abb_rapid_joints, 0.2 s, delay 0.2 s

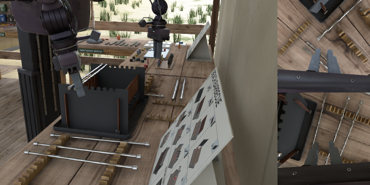R joints 95 69 -99 119 -71 -1 92, 445 -243 192, 16 18 -97, 74 -68 -1, 22. L joints 127 63 -133 125 -73 8 -149, 383 278 202, 0 0 -100, -90 43 0, 14. Torso joints 784. Base. Camera 1006 -745 457, -54 77 -34, 81 58 2
T_ROB_R: MoveAbsJ [95.0,69.0,-99.1,118.5,-71.1,-0.9,91.9], vmax, fine, tool0;
T_ROB_R: g_MoveTo 22.1;
T_ROB_L: MoveAbsJ [127.3,63.2,-133.2,125.4,-73.4,7.7,-148.5], vmax, fine, tool0;
T_ROB_L: g_MoveTo 14.2;
Set_torso [783.9];
Set_base [0.0,0.0,0.0];

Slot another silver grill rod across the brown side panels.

T_ROB_R: MoveAbsJ [90.8,68.7,-99.2,105.1,-68.1,-4.4,99.2], vmax, fine, tool0;
Set_base [0.0,-0.1,0.0];
